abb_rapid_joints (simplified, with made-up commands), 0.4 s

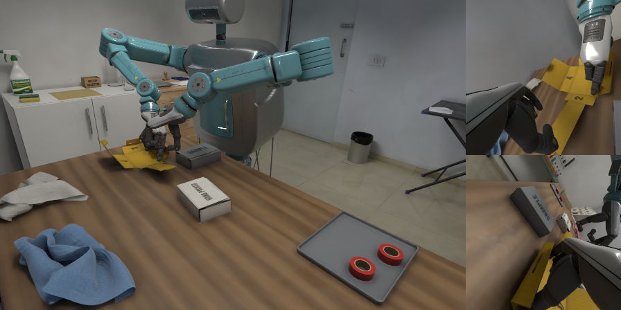R joints 120 21 -123 119 46 -33 42, 462 10 14, 28 -6 -96, 20 98 0, 60, tips 13 -3 124, 14 100 125, 7 44 73. L joints 128 55 -123 119 73 -34 32, 533 166 88, 10 -5 -99, -73 67 -10, 20, tips 16 -22 106, 17 -71 107, 6 -44 74. Torso joints 187. Base. Camera 948 803 408, -69 -60 -40, -67 74 3
T_ROB_R: MoveAbsJ [119.6,20.6,-123.1,119.4,45.7,-33.5,42.4], v10, fine, tool0;
T_ROB_R: g_MoveTo 59.7;
T_ROB_R: Set_thumb [12.8,-2.9,123.9];
T_ROB_R: Set_index [14.5,100.0,125.5];
T_ROB_R: Set_middle [6.5,43.7,72.7];
T_ROB_L: MoveAbsJ [128.5,54.6,-122.6,119.4,72.8,-33.8,32.0], v10, fine, tool0;
T_ROB_L: g_MoveTo 20.0;
T_ROB_L: Set_thumb [16.3,-22.4,106.3];
T_ROB_L: Set_index [16.8,-71.1,107.4];
T_ROB_L: Set_middle [6.1,-43.7,74.5];
Set_torso [187.3];
Set_base [0.0,0.0,0.0];

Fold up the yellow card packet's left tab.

T_ROB_R: MoveAbsJ [118.2,21.6,-123.1,119.1,43.8,-32.8,42.5], v20, fine, tool0;
T_ROB_R: g_MoveTo 57.1;
T_ROB_R: Set_thumb [15.2,-0.2,124.1];
T_ROB_R: Set_index [15.3,100.9,125.2];
T_ROB_R: Set_middle [6.5,43.6,73.2];
T_ROB_L: MoveAbsJ [121.5,59.3,-116.6,109.7,109.4,-31.1,-19.9], v100, fine, tool0;
T_ROB_L: g_MoveTo 17.7;
T_ROB_L: Set_thumb [16.6,-22.6,106.2];
T_ROB_L: Set_index [16.8,-69.4,107.5];
T_ROB_L: Set_middle [5.5,-43.7,74.2];
Set_base [0.0,-0.1,0.0];
